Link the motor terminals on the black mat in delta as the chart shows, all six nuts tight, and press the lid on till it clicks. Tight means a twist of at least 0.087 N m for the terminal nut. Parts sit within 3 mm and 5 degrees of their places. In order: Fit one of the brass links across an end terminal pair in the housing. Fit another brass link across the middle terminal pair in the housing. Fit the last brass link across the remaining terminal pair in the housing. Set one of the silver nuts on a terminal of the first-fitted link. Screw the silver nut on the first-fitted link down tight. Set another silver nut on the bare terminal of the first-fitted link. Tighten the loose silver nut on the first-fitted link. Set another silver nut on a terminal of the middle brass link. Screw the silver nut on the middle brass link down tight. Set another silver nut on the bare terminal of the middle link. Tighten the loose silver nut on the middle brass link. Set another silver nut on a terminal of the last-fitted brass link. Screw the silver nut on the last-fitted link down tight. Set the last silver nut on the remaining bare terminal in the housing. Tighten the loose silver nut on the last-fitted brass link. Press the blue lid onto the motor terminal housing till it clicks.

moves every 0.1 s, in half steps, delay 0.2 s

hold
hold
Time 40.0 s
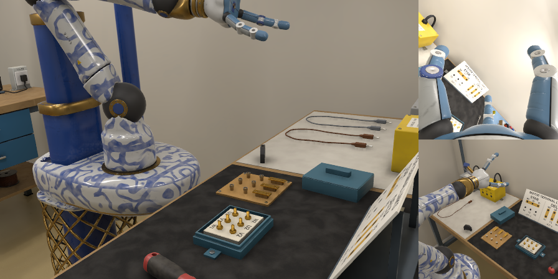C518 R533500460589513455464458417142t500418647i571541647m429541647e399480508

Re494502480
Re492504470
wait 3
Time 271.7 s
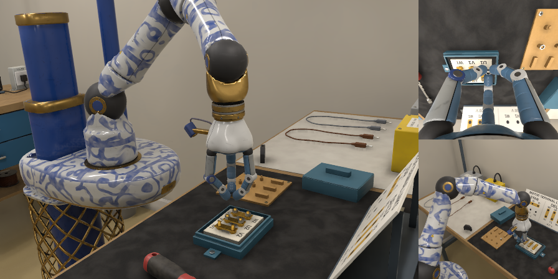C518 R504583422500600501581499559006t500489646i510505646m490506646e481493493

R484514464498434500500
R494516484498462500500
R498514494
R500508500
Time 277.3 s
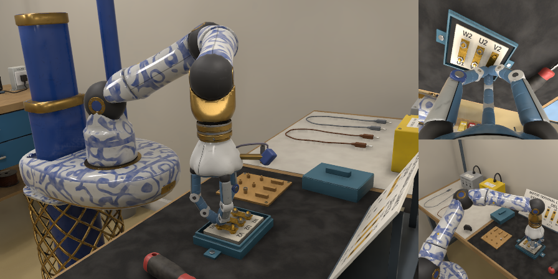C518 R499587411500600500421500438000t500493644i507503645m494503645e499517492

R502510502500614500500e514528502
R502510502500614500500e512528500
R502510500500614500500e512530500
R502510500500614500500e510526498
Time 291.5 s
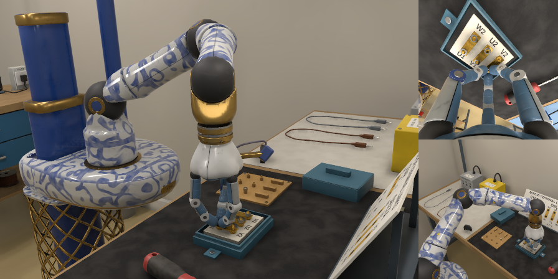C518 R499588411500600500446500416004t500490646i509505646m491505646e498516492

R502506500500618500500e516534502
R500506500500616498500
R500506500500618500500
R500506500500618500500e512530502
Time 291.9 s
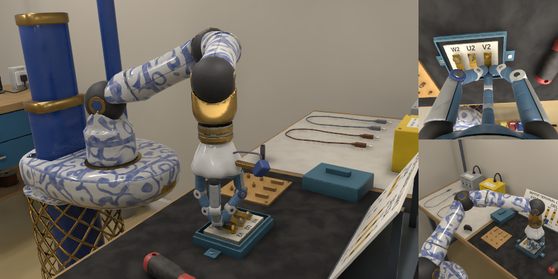C518 R499588411500600500404500473004t500490646i509505646m491505646e500520492

R502508500500618500500t500504498m507494496
R500508500500618500500
R500508500500610500500e508524500
R500508500500570500500e508522500
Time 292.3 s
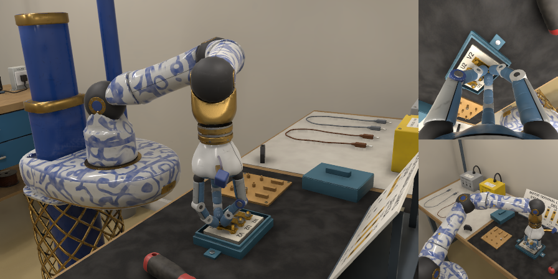C518 R500588411500600500421500562004t500490646i509505646m492505646e503526492

R502506500500528500500
R500506500
hold
Rt500504499i495498498m505497498
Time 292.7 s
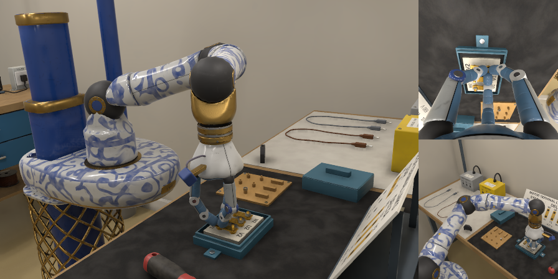C518 R500588411500600500453500588004t500490646i509505646m492504646e503528492

R500504500t500501499i498499499m502499499
R500500500t500499500i501500500m499500500
R500498500500490500500t500499500i501501500m499501500
R500498500500472500500t500498500i502501500m499501500
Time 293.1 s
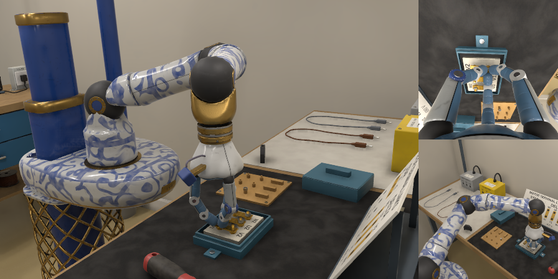C518 R499588411500600500453500588005t500489646i509505646m491504646e503528492

R500498500500438500500t500498500i502501500m498501500
R500498500500408500500t500498500i502501500e494486500
R500498500500392500500m498501500
R500500500500386502500t500499500i501501500m498502500
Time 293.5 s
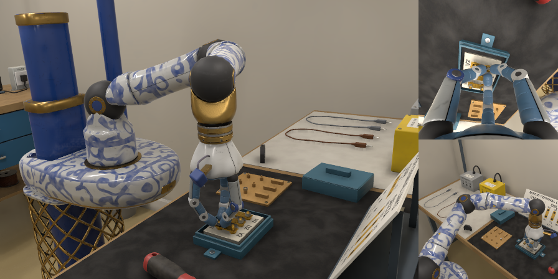C518 R499587411500600500422500562010t500487646i512507646m489506647e502525492

R500500500500386500500t500499500e492478500
R500500500500386500500i501501500
R500500500500386500500t500499500e492480502
R500498500500386500500
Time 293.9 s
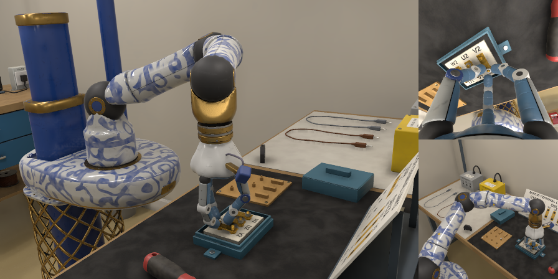C518 R499588411500600500401500486013t500486646i513507646m487507647e501521492

R500500500500388500500
R500500500500388500500e488476498
R500500500500388500500
R500500500500388500500
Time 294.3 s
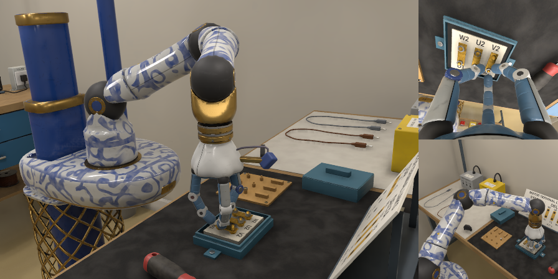C518 R500588411500600500443500418014t500485646i513508646m487507647e498515492

R498498498500386500500e482474496
R500498500500386502500
R502500500500388502500e484478496
R500498500500388500500
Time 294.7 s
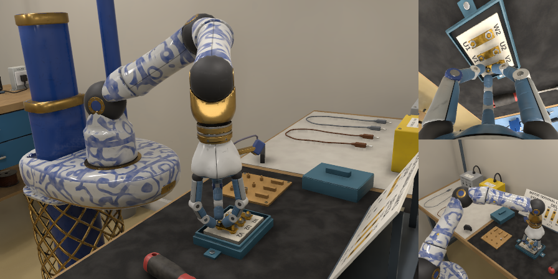C518 R499588411500600500510500401014t500485646i513508646m487507647e495511491

R498500500500388500500e480474492
R500498500500386500500
R500500500500386500500e478478492
R500500500500388500500
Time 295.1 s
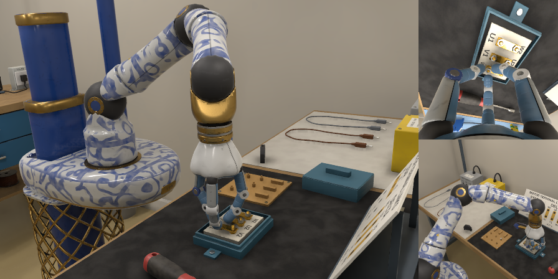C518 R500588411500600500585500448014t500485646i513508646m487507647e490504490

R500500500500388502500
R500498498500388502500e476478490
R500498500500386500500
R500500500500386500500e476480490
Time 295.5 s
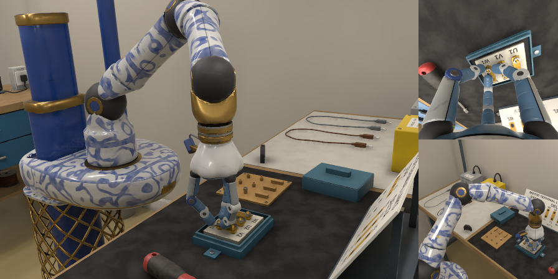C518 R500588411500600500597500526014t500485646i513508646m487507647e485500487

R498500500500386500500
R500500500500396500500
R500500500500434500500
R500498500500474500500
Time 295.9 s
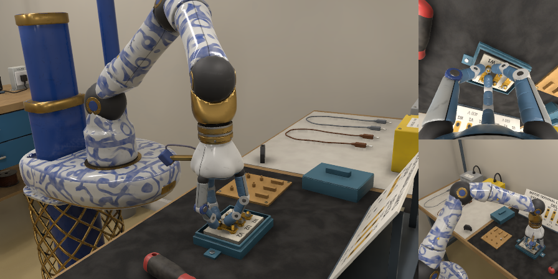C518 R500588411500600500549500587014t500485646i513508646m487507647e479495484

hold
R500500500500500500500
R500500500500502500500t500502500i499499500m502499500
R500500500500516500500t500504500i497498500m504498500e510506506
R498498500500528500500m504498500
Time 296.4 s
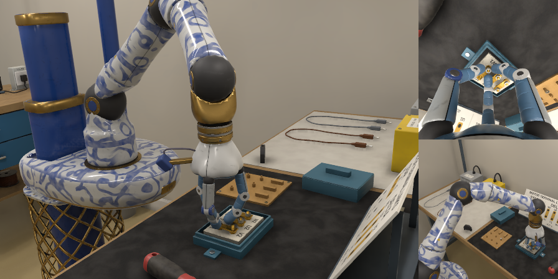C518 R500588411500600500538500593014t500485646i513508646m487507647e478495484

R500498500500522500500t500504500i496498500m505497500
Rt500504500i496498500m505497500
R500500500t500504500i496498500m501500499
R500504500500502500500t500499500i499500500m502499499
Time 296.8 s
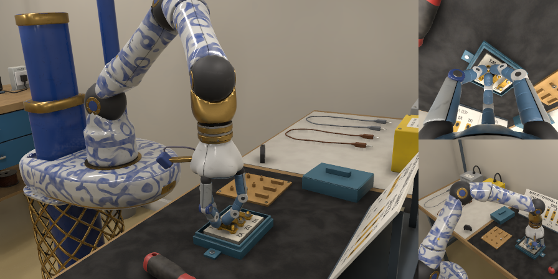C518 R500587411500600500550500586005t500490646i510506646m491505647e480496485

R500506500500516500500t500502498i496497497m506496496
R500508500500534500500t500504497i494496495m509494495
R500508500500566500500i494496496m508495496
R498508500500592500500i494498498e526520512
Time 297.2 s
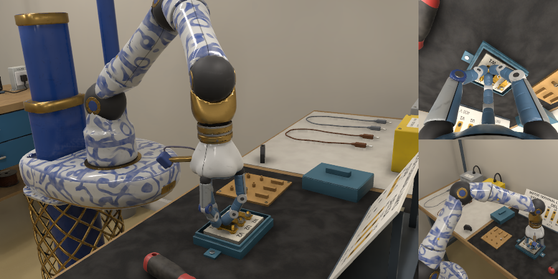C518 R500588411500600500557500582003t500491646i509505646m492505646e481496485

R498508500500606500500i495498498e530524514
R498508500500610500500t500502499i494498497m507496496e530526512
R498510500502610500500t500503499i493497496m508496495e528526510
R498510502502612500500t500504499i492496496m509495495e528528508
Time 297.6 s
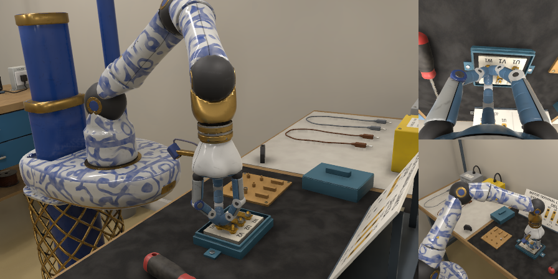C518 R500587411500600500592500540000t500494644i507503645m494503645e484499487

R498508502502610500500t500504498i491496495e526528510
R500510502500610500500
R500510502500612500500
R500510502502612500500e524530506
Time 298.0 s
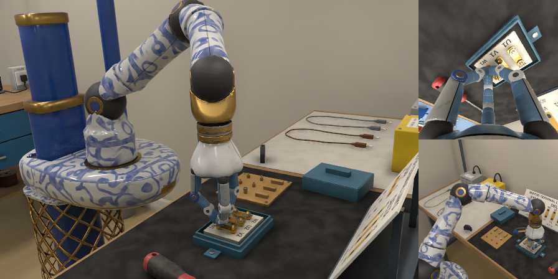C518 R500587411501600500589499455000t500495644i507504645m494503645e490505490

R500510502502610500500e526534506
R500510502502610500500e524532506
R500510502500612500500e520530504
R500510502500610500500e518530504
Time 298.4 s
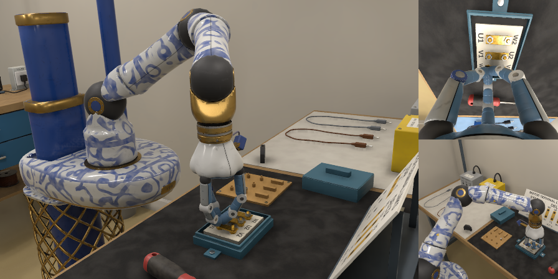C518 R499587411500600499531499405000t500494644i506503645m494503645e495510491

R500510502502610500500e518532504
R502510502502610500500e518530502
R502510502500610500500e518530506
R502510502500612500500e516530504
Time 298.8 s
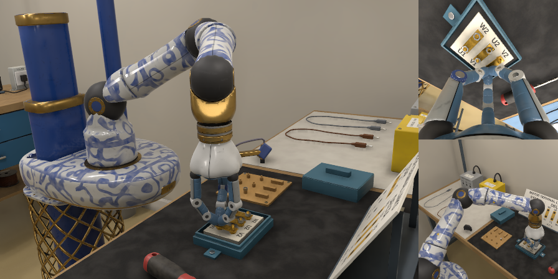C518 R499587411500600500454500411000t500494644i506503645m494503645e498516492

R502510502500612500500e514530502
R502510502500610498500e514530502
R502510502500610498500
R502510500500610500500
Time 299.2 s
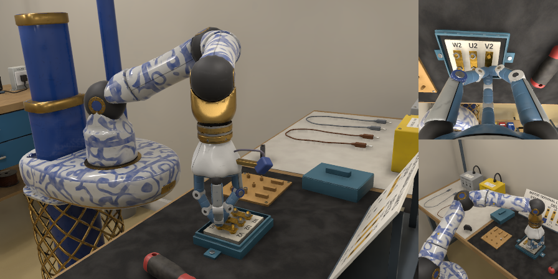C518 R499588411500600500404500470000t500494644i506503645m494503645e501521493

R502510500502610500500e510528498
R502510500500610500500e510528496
R502510500500610500500e510528500
R502510500500604500500e508524500
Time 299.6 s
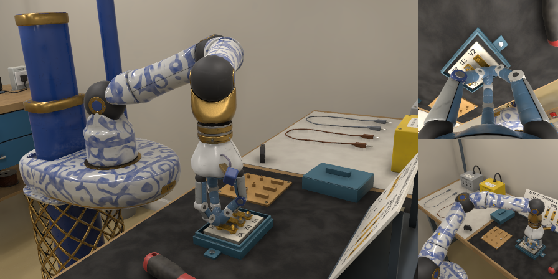C518 R499588411500600500412500547000t500494644i506503645m494502645e503525493

R502510500500568500500
R500510500
hold
hold
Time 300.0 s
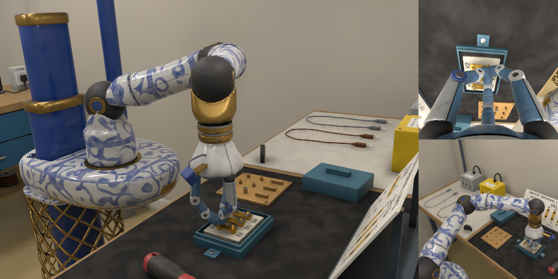C518 R499588411500600500452500588000t500494644i507503645m494502645e503528493

R500506500t500503499i493497496m508496495
R500504500t500498501i499500499m502499499
R500502500502490500500t500493502i505503501m495503501
R500500500500472500500t500491502i507505502m492504501
R500500498500438500500t500490503m491505502e498492500
R500500500500408500500m495502501
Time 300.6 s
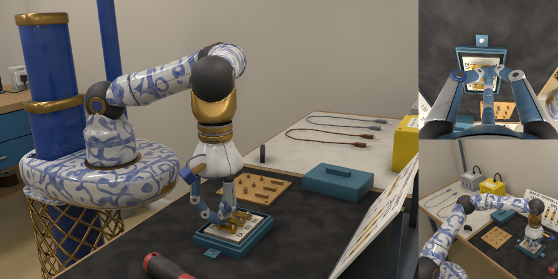C518 R499587411500600500448500585001t500491645i508504645m493504645e503527493

R500500500500394500500t500498501
R500500500500390500500t500501500e492480500
R500500500500388500500
R500500500500388502500e492482500
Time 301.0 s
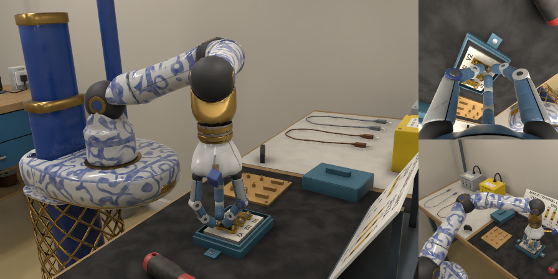C518 R500587411500600500407500536015t500484647i513508647m487508647e502523493

R500498500500390500500
R500500500500390500500e490478498
R498500500500390500500
R500500500500390500500e488476498
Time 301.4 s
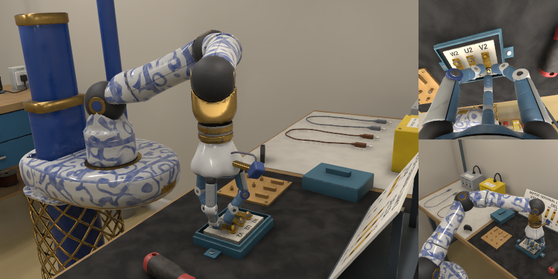C518 R500587411500600500409500458014t500485647i513508647m487507647e500518492

R500498500500388500500
R500498500500390500500e486476496
R500500500500390500500
R500500500500388502500
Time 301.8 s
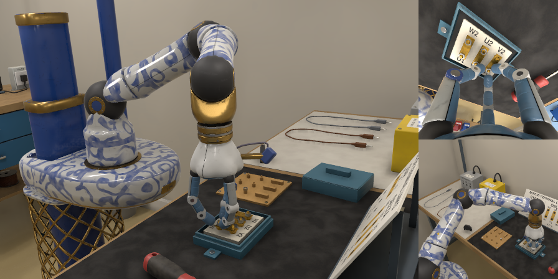C518 R500587411500600500467500406014t500485647i513508647m487507647e497513492

R500500500500388502500e482476494
R500500500500390500500
R500500500500390500500e480476492
R498498498500388500500
